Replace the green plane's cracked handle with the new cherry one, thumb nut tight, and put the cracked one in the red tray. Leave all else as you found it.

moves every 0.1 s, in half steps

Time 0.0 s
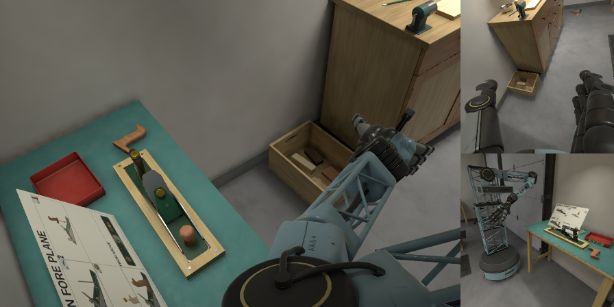C549 R582684414540554574577524441152t500408676i530590678m500590678r470590678e503595274

hold
B500500497
B500500490
B500500480
R502500501 B500500470
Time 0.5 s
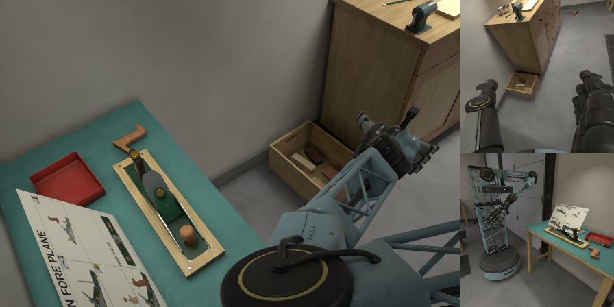C549 R586684416543554573574525438152t500408676i530590678m500590678r470590678e503594277

B500500460
R502500501 B500500450
B500500442
R504500502 B500500435
B500500429
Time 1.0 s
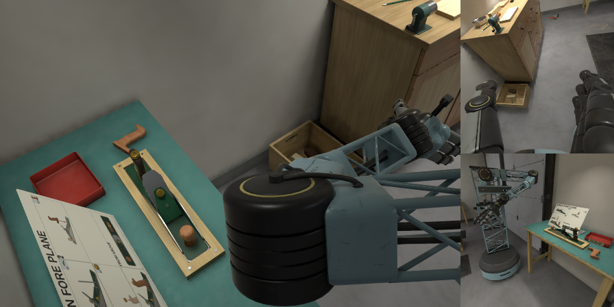C549 R612684423556554563561525425152t500408676i530590678m500590678r470590678e502595301

B500500424
B500500421
B500500420
B500500419
B500500420
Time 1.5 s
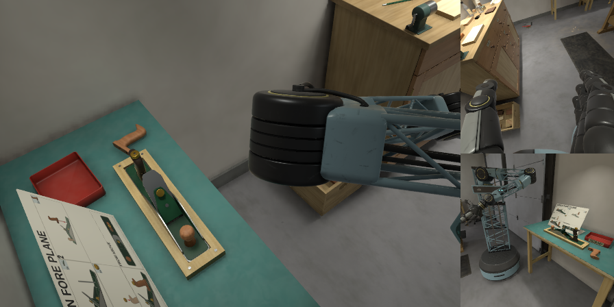C549 R649684424571554545538525411152t500408676i530590678m500590678r470590678e510595337

B500500422
B500500426
B500500431
R500500500 B500500437
B500500445
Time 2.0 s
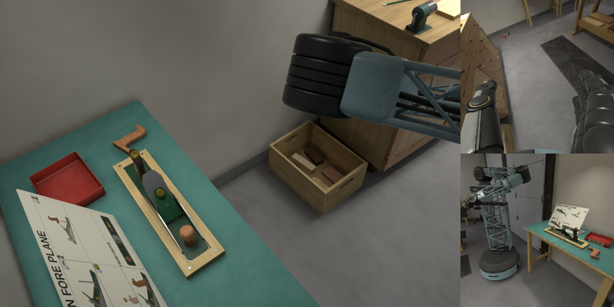C549 R681684417580554526515525404152t500408676i530590678m500590678r470590678e525595367

B500500453
B500500463
B500500472
R497500501 B500500483
hold
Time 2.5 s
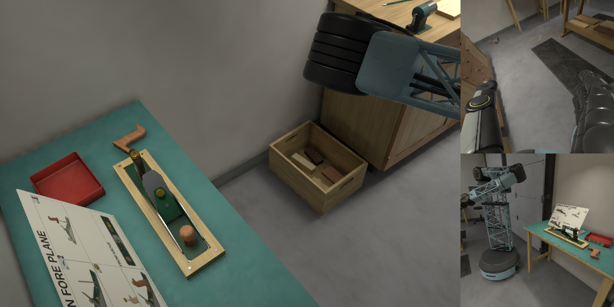C549 R693684411582554518505525403152t500408676i530590678m500590678r470590678e535595380

R497500501 B505500504
B513500514
B522500524
B530501533
R499500502 B538501542
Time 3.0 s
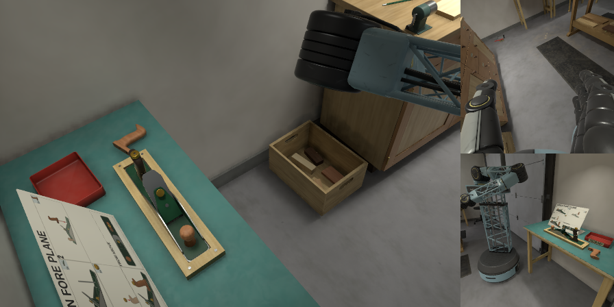C549 R686684425581554524512525404152t500408676i530590678m500590678r470590678e532595382

B546502550
R499500502 B553503557
B559503563
B564504567
R499502502 B569505573
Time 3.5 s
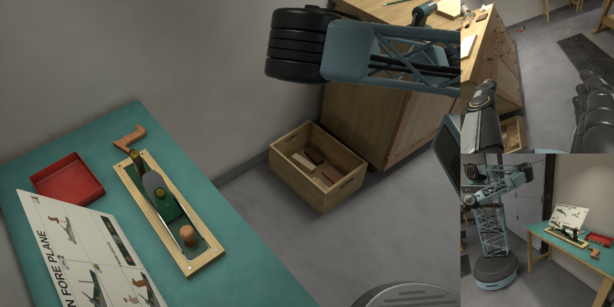C549 R659684462574554541532525409152t500408676i530590678m500590678r470590678e519594386

B573505577
B575505577
B576506579
B576506581
B575506578
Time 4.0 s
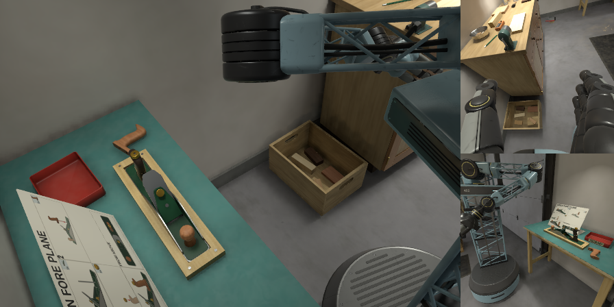C549 R613684500559554559556524421152t500408676i530590678m500590678r470590678e500594388

B573505575
B569505572
B565505569
B560504564
R501498498 B555503556
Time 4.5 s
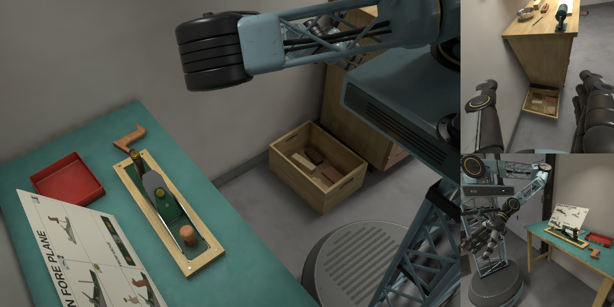C549 R565684522543554572574524437152t500408676i530590678m500590678r470590678e483594385

B548503549
B540502542
B531502533
R504500500 B523501523
B515501515
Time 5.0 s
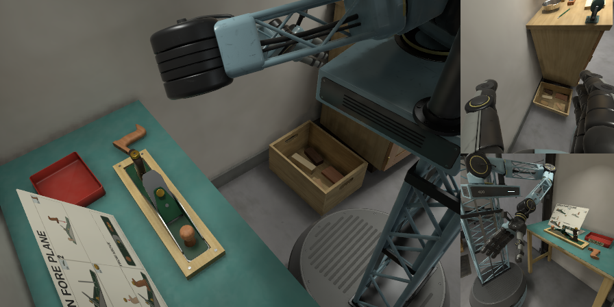C549 R540684528534554577581524447152t500408676i530590678m500590678r470590678e474594382

R504500502
hold
hold
hold
hold
